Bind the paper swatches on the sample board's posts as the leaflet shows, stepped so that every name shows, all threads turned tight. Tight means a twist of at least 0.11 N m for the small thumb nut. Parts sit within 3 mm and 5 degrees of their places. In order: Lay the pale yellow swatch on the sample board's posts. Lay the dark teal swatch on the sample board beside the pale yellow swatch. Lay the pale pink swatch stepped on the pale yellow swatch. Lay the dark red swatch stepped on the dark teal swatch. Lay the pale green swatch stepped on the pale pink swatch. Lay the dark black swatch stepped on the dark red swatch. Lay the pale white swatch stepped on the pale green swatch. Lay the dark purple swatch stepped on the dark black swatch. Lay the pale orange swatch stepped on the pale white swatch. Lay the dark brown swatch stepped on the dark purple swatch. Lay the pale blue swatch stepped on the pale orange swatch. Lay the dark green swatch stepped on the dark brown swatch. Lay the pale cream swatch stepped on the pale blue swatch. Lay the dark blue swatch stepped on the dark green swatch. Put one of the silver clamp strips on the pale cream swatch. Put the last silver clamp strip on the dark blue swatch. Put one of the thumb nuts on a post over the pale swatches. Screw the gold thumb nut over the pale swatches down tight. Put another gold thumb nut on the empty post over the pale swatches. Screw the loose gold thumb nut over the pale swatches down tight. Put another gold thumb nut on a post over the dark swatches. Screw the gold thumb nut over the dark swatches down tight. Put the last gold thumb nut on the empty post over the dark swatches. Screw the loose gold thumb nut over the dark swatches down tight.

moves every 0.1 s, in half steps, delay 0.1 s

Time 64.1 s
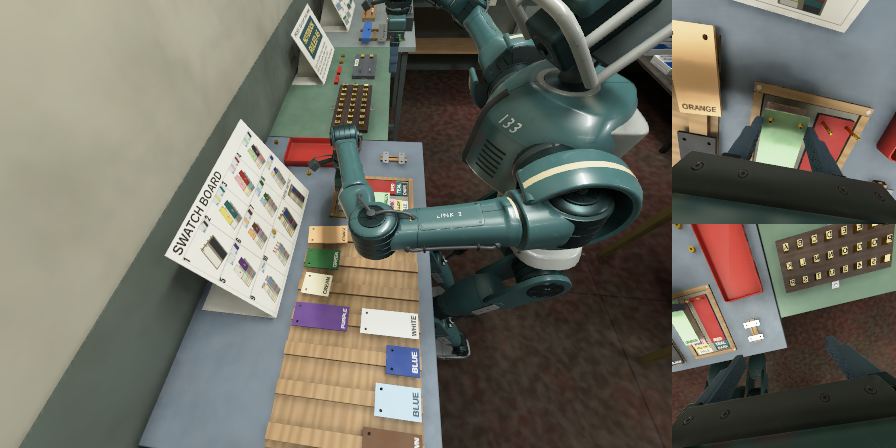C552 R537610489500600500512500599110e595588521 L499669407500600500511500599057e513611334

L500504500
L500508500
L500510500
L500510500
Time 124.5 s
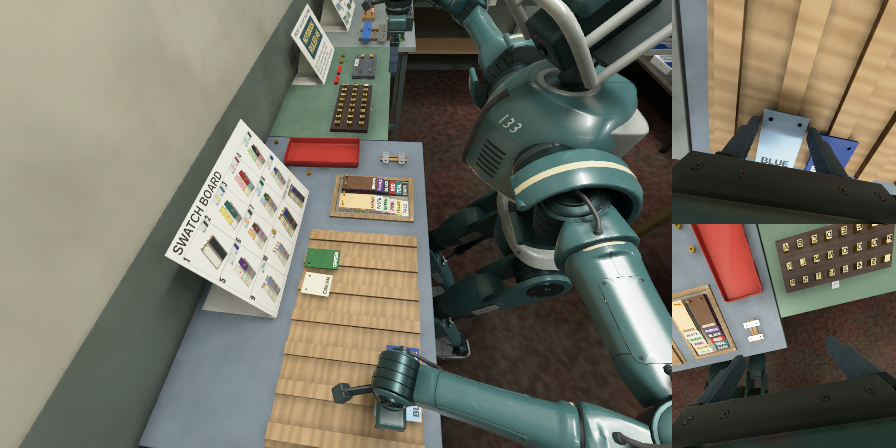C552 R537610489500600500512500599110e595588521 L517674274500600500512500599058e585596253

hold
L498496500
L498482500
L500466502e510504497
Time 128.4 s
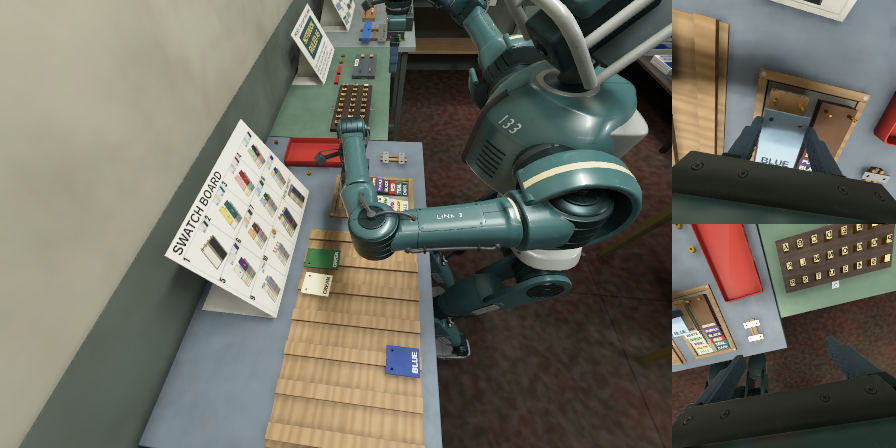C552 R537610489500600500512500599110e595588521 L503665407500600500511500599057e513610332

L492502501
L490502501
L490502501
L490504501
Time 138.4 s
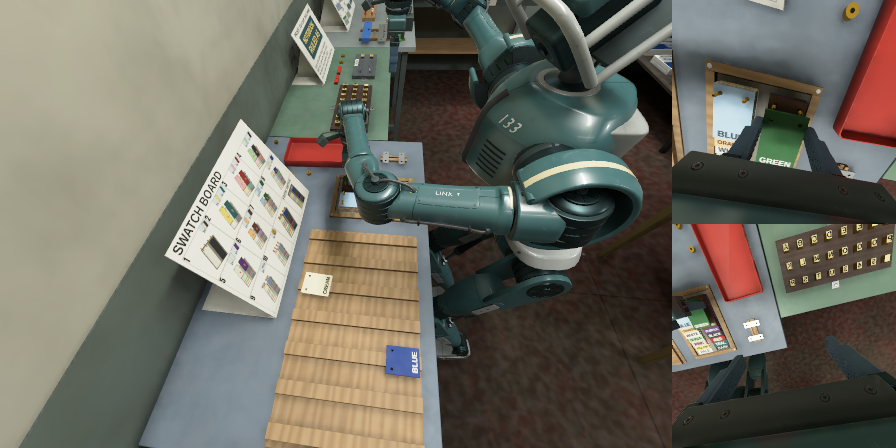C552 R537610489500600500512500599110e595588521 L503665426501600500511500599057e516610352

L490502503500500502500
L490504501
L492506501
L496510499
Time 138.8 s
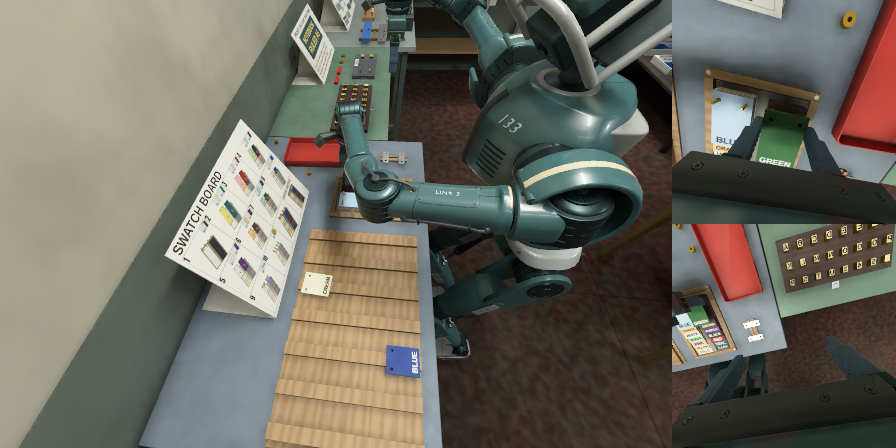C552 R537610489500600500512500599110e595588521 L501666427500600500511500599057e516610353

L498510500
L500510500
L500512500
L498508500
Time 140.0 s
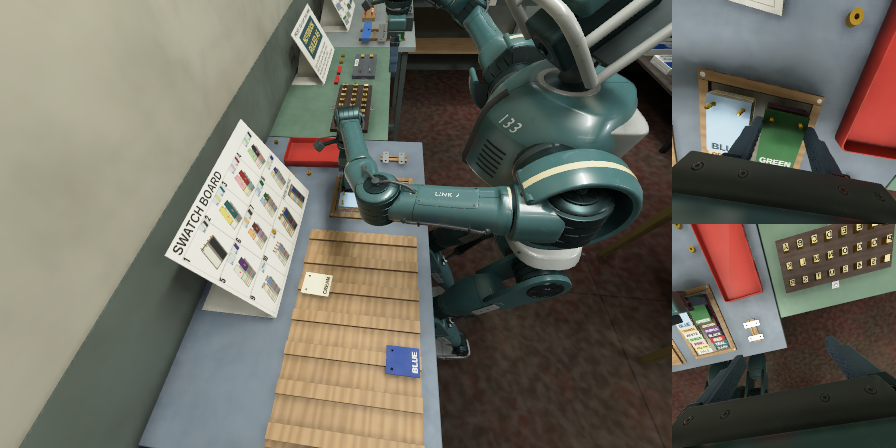C552 R537610489500600500512500599110e595588521 L501669427500600500511500599057e516612353

L500502502
L500504500
L500508500
L500510500
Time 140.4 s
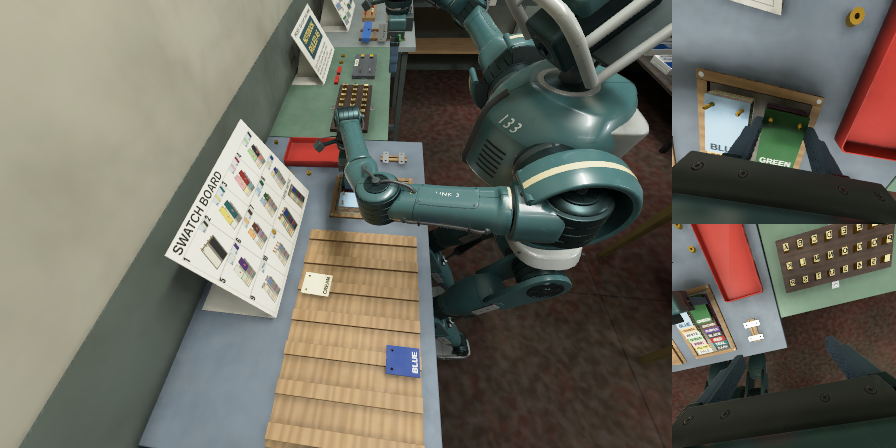C552 R537610489500600500512500599110e595588521 L501670427500600500511500599057e516612353

L500510500
L500508500
hold
hold
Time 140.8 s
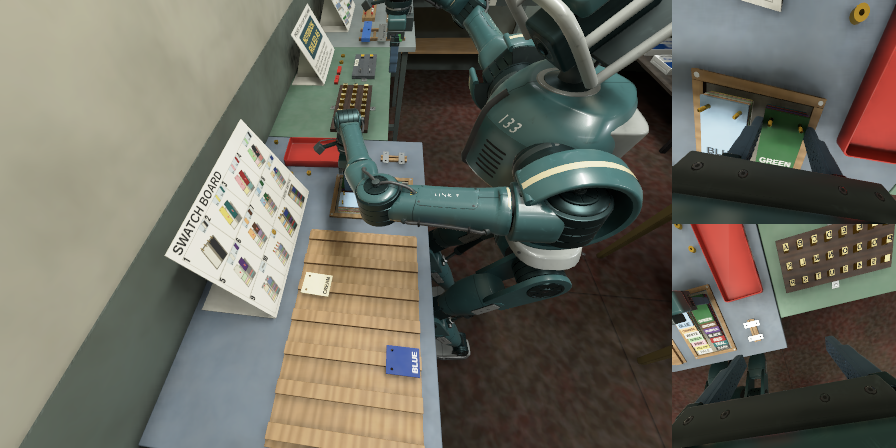C552 R537610489500600500512500599110e595588521 L501672427500600500511500599057e516613353

L500502500500500500510
L500502500500500500509
hold
hold
L500498500
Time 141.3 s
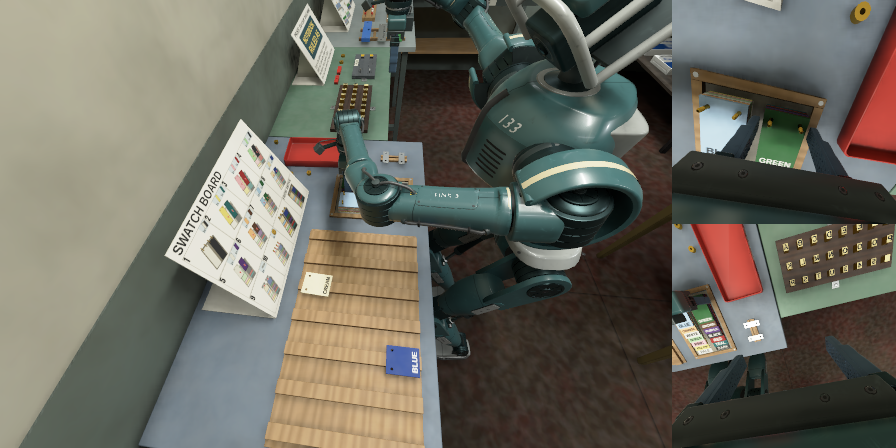C552 R537610489500600500512500599110e595588521 L501672427500600500511500599066e516613353

L500492500
L500484500
L500476500
L499470496
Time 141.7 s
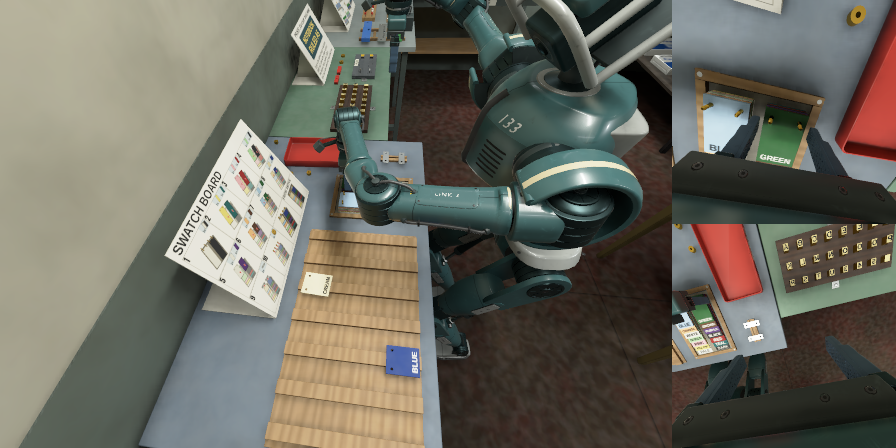C552 R537610489500600500512500599110e595588521 L501668427500600500511500599066e516611353

L493460479
L486456456
L482472431500502500500
L476494414
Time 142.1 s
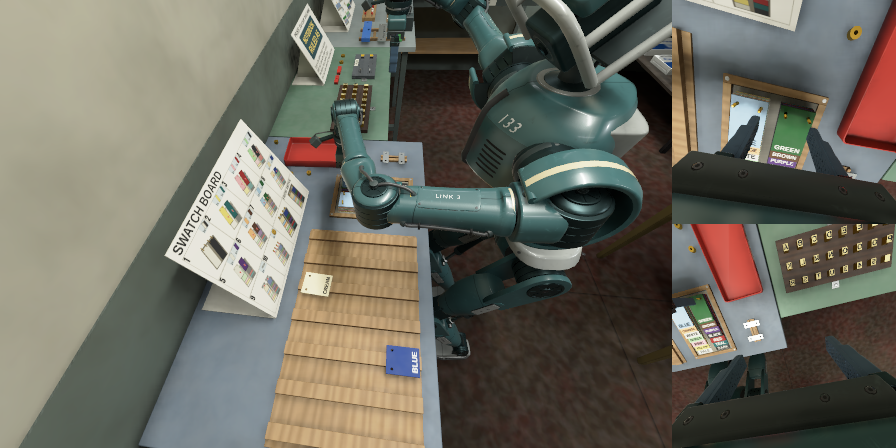C552 R537610489500600500512500599110e595588521 L499661418500600501512500599066e513607343

L473506405498502500500
L473506405498502500500
L473504405500504498500
L473504405
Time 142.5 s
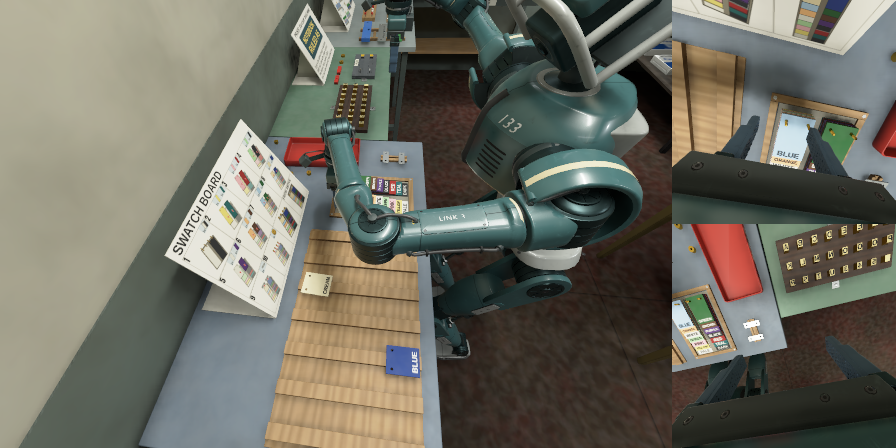C552 R537610489500600500512500599110e595588521 L493662396500600500514500599066e513608324

L473506405
L473506405498502500500
L473504407
L473504407500502500500
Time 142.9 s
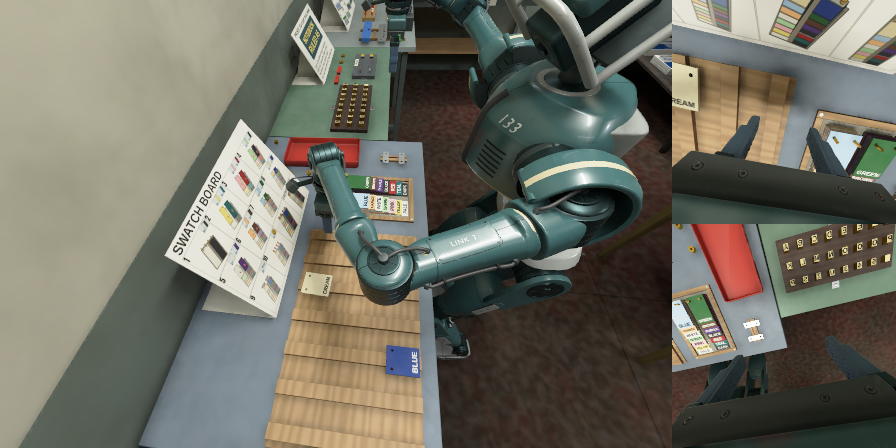C552 R537610489500600500512500599110e595588521 L487663375500600500515500599066e516608306

L473504405500502500500
L475506405
L475506407500502500500
L473504409500504500500
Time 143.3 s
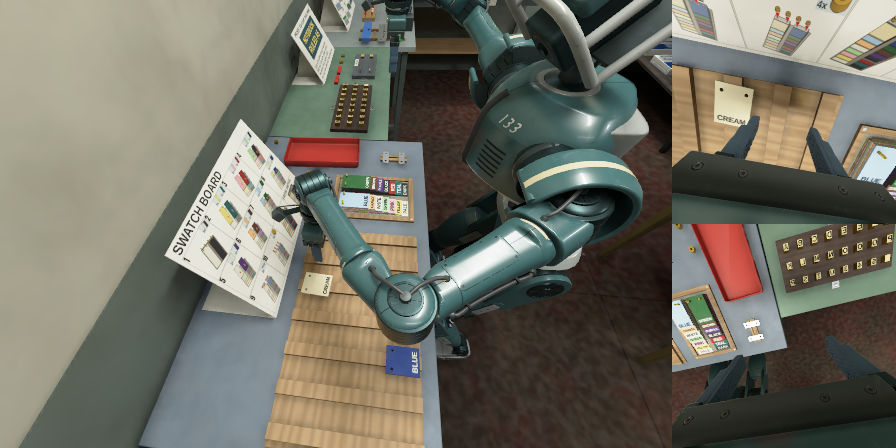C552 R537610489500600500512500599110e595588521 L481664354500600500517500599066e523608292

L476506418
L480510430
L488520458
L496526483
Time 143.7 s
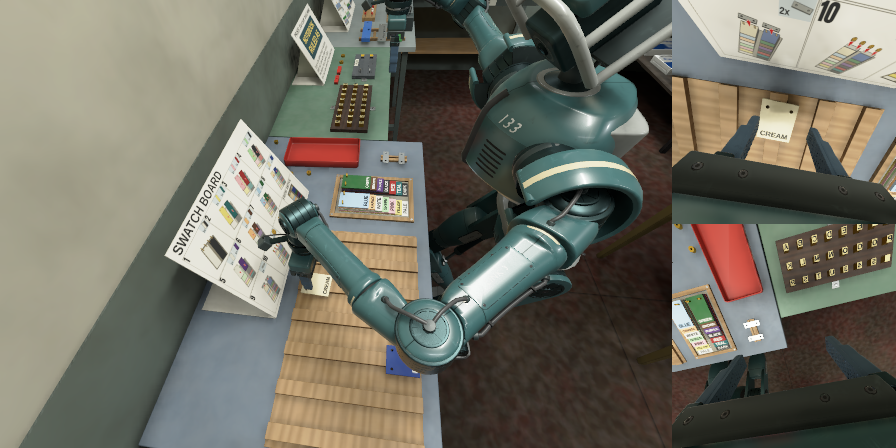C552 R537610489500600500512500599110e595588521 L477666340500600501518499598066e528608284

L499518496
L500506500
L500500502
hold
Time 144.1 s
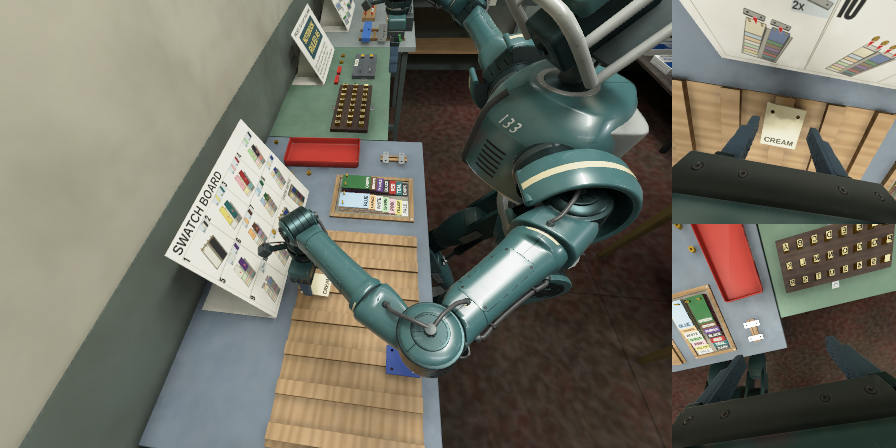C552 R537610489500600500512500599110e595588521 L477669339500600500518500598066e528609284

hold
hold
L498512500
L498522500
L498526500
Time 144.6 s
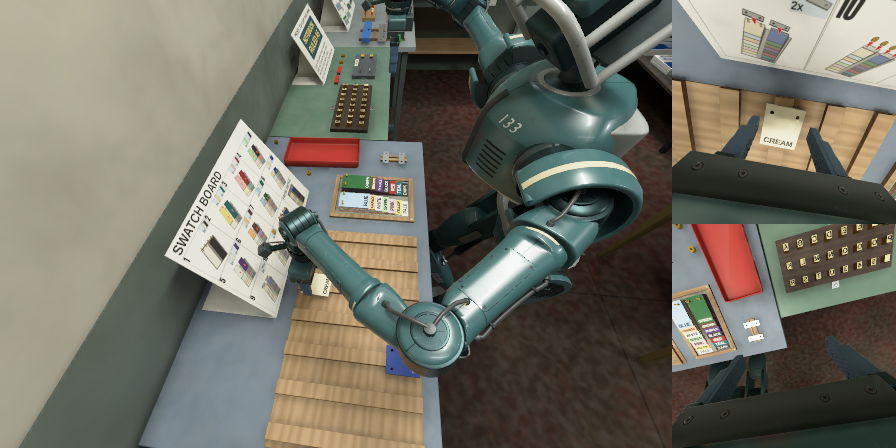C552 R537610489500600500512500599110e595588521 L476671339500600500518500598066e528610285

L498522500
L500514500
hold
hold
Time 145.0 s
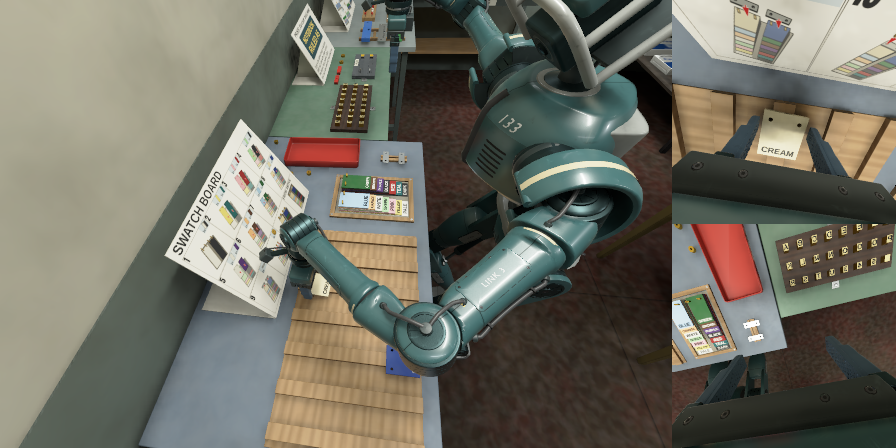C552 R537610489500600500512500599110e595588521 L476674339500600500518500598066e528611285

L500500500500500500480
hold
hold
hold
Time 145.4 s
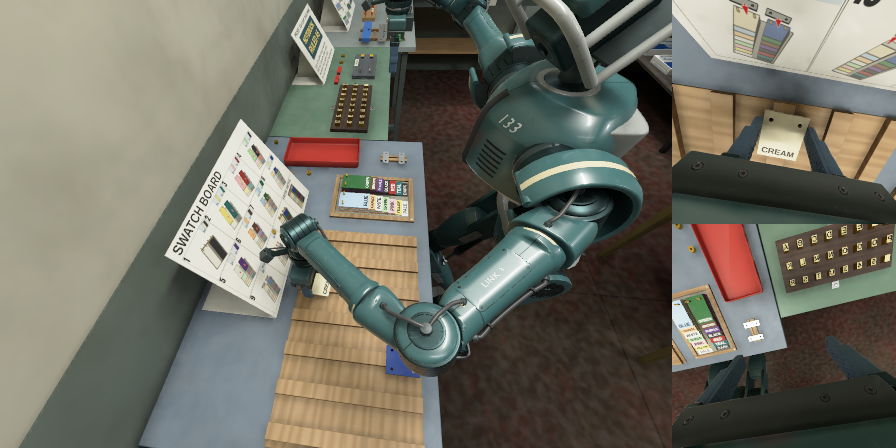C552 R537610489500600500512500599110e595588521 L476674339500600500518500598058e528611285

L500496500
L500482500
L500466502
L504448513
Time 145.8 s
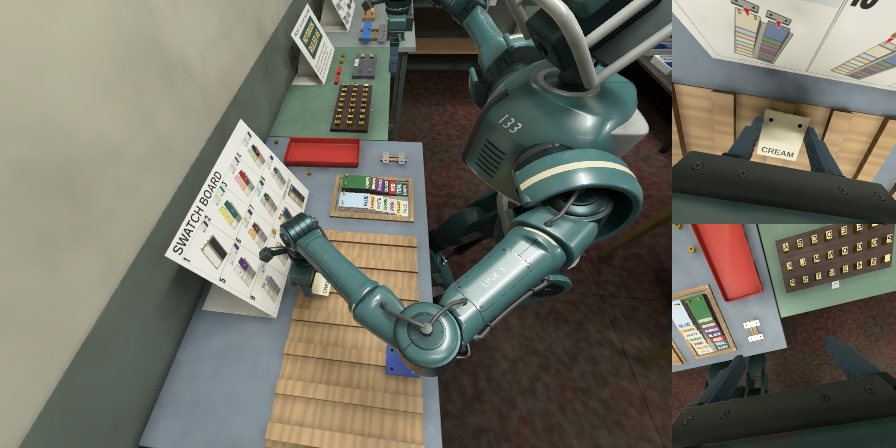C552 R537610489500600500512500599110e595588521 L476672339500600500518500598057e528610285

L512440530
L524460558500498500500
L534488582
L537500594498498500500e468496550
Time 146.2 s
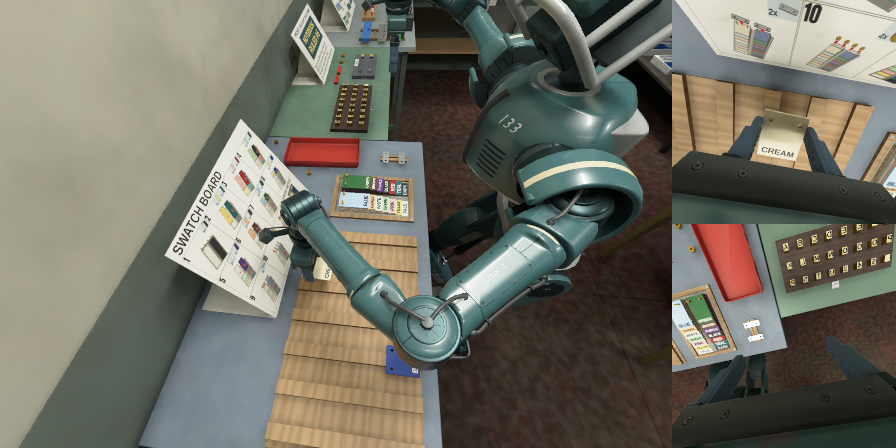C552 R537610489500600500512500599110e595588521 L481662351499600500517500599057e524607289

L538504597500496498500e467498558
L539504595e471508560
L539504593500498500500
L537504594
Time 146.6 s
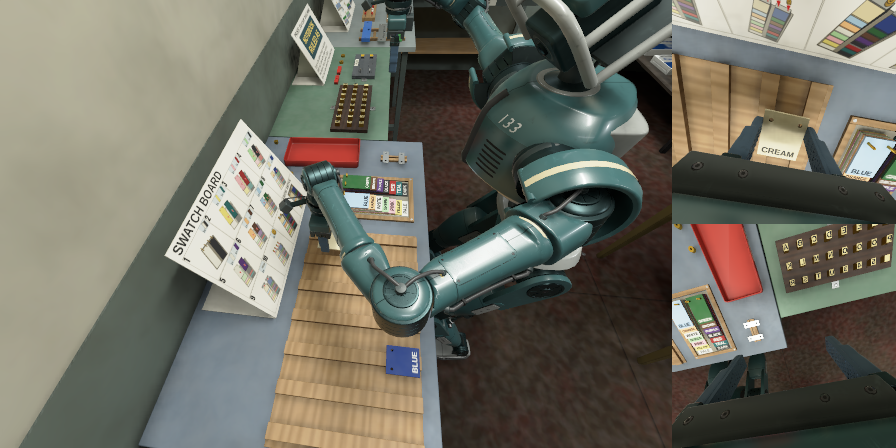C552 R537610489500600500512500599110e595588521 L488663370500600500515500599057e517608303

L537506594500498500500
L539506595
L539504593502498500500
L534504584502496500500
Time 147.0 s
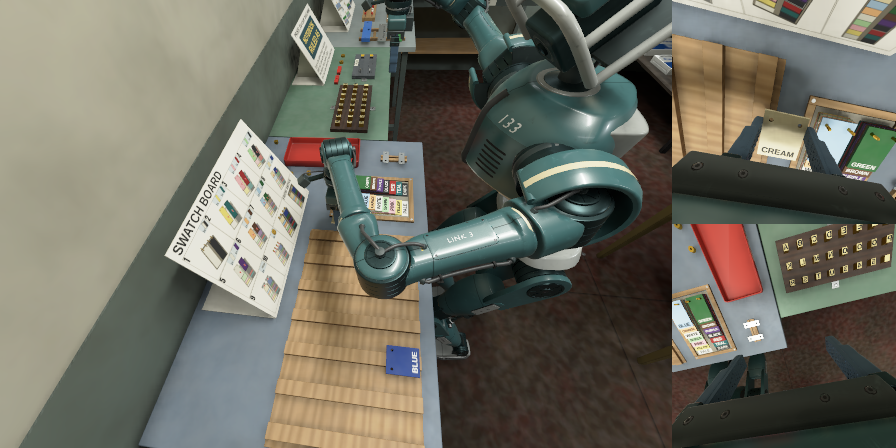C552 R537610489500600500512500599110e595588521 L497664391500600500514500599057e513610320

L530504573
L522502556
L515500539
L507500519
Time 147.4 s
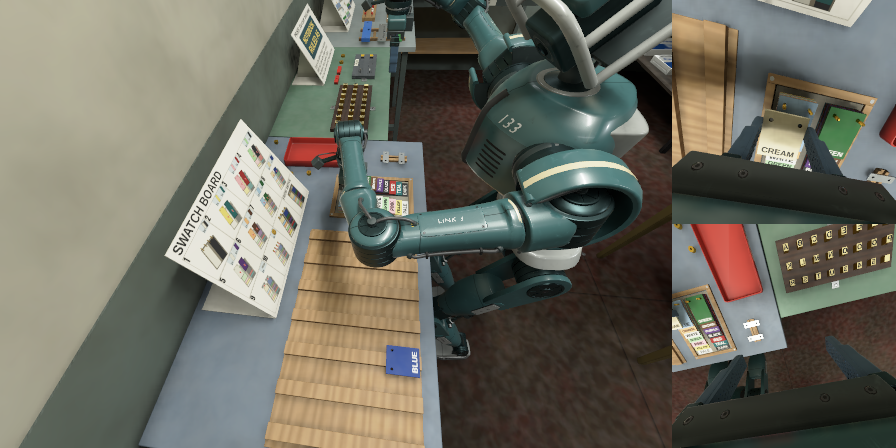C552 R537610489500600500512500599110e595588521 L503664405500600500512500599057e513611332

hold
hold
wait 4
L498500500
L494502501500498502500
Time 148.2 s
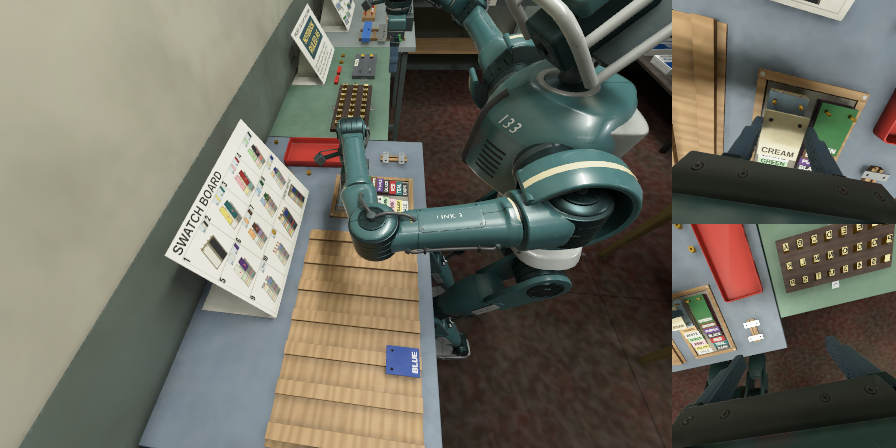C552 R537610489500600500512500599110e595588521 L503665407500600500512499599057e513611332

L490502501
L490502501
L490502501
L490502501
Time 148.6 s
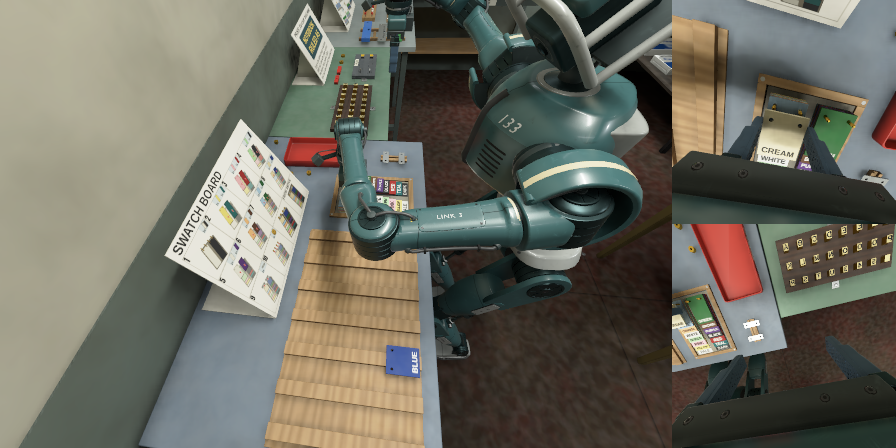C552 R537610489500600500512500599110e595588521 L501665407500600500511500599057e513611333

L490502501
L490502503
L492504501
L496508499
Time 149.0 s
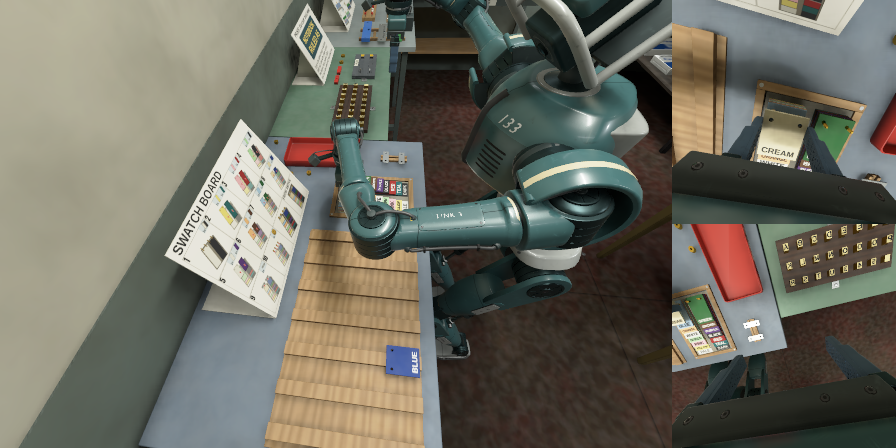C552 R537610489500600500512500599110e595588521 L499666407500600500511500599057e513611333

L498510500
L498510500
L500510500
L500510500
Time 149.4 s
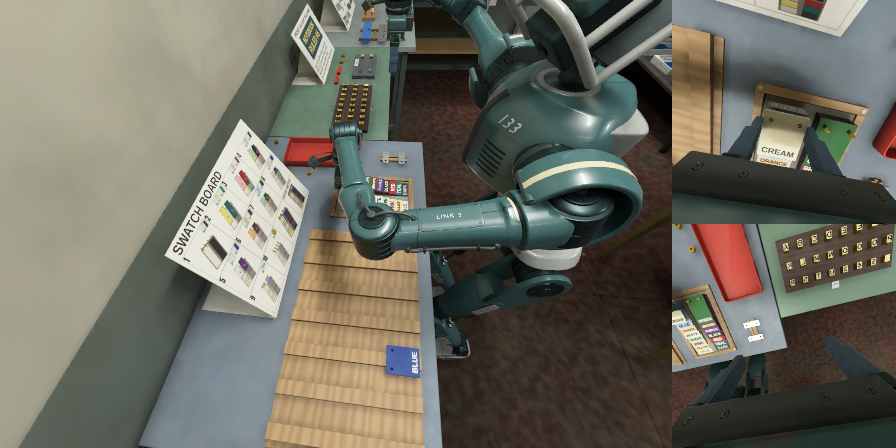C552 R537610489500600500512500599110e595588521 L499668407499600500511500599057e513612333

L500508500
L498504500
hold
L504500501
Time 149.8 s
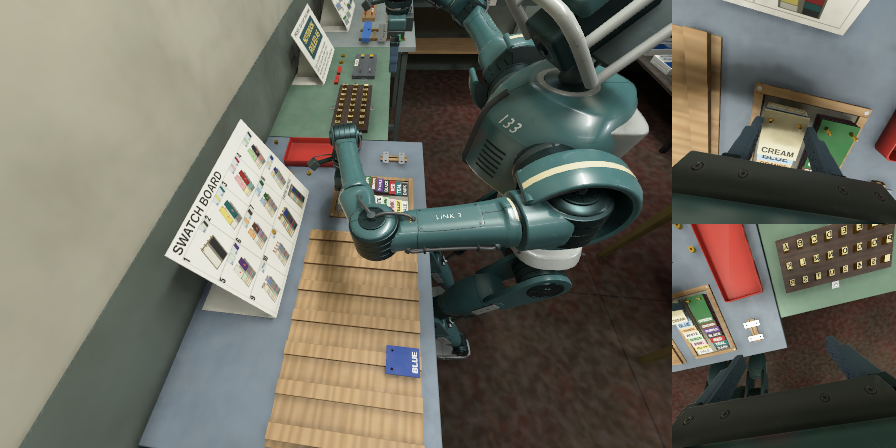C552 R537610489500600500512500599110e595588521 L499669407500600500511500599057e513612333

L504500499
L501500496
L498500498
L499502504
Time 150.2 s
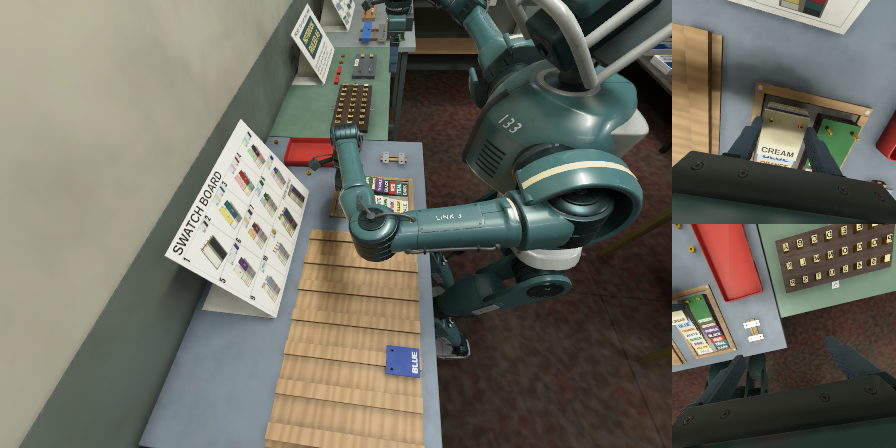C552 R537610489500600500512500599110e595588521 L499669407499600500511500599057e513612333

L499502506
L500502502
L500504500500500500500
L500508500
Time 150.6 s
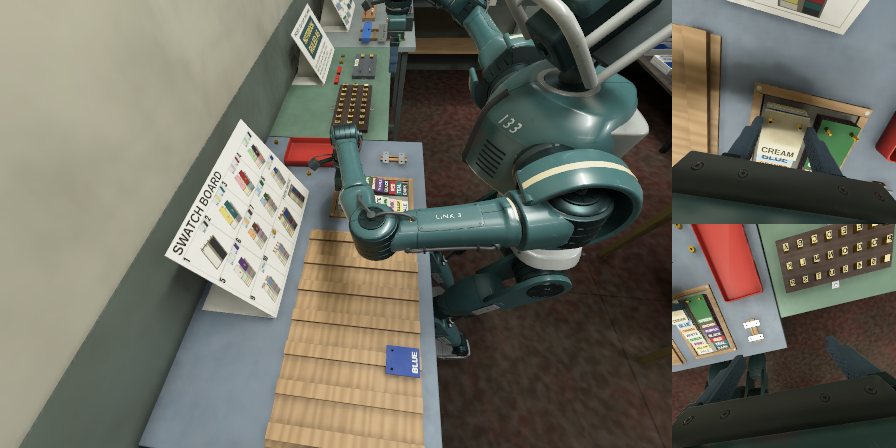C552 R537610489500600500512500599110e595588521 L499670407500600500511500599057e513613333

L500508500
hold
hold
hold
L500500500500500500510
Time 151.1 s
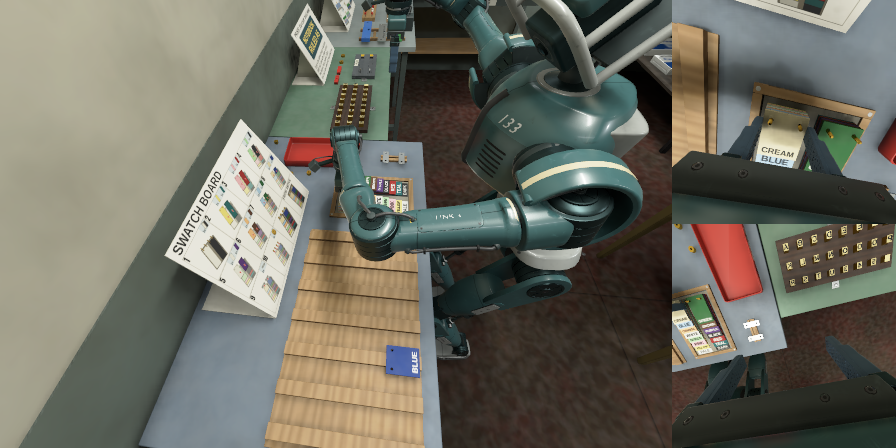C552 R537610489500600500512500599110e595588521 L499671407500600500511500599057e513613334

L500500500500500500509
hold
hold
L500490500
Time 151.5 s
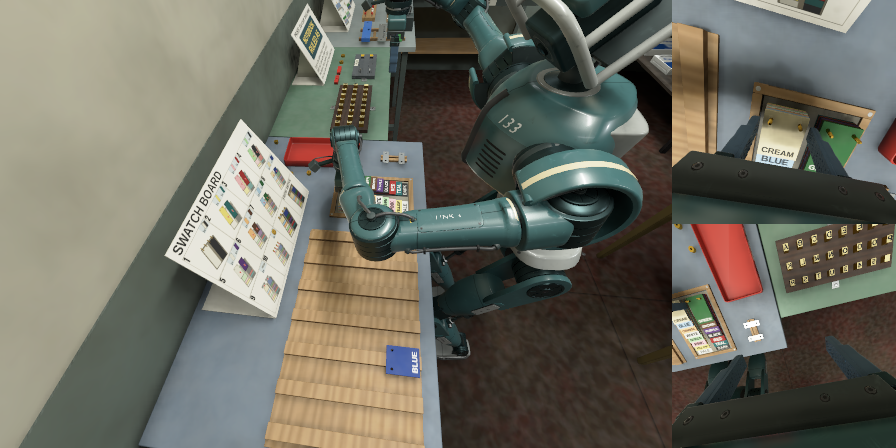C552 R537610489500600500512500599110e595588521 L499671407500600500511500599066e513613334

L500474500
L502460488
L507454467
L513462441
